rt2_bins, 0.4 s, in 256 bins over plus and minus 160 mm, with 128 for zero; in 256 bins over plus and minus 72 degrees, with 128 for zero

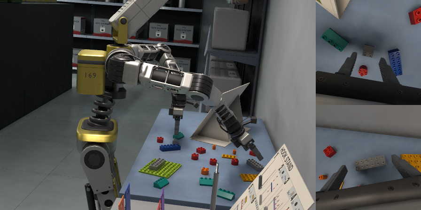R 636 -90 70, 65 15 -74, 22 -98 0, 110. L 339 191 68, 0 0 -100, -16 -99 0, 55. Base. Camera 38 -1808 675, 10 97 -23, 99 -8 7

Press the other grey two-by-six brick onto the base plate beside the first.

0 136 130 104 128 128 128 0 128 128 128 128 128 128 127 128 128 128
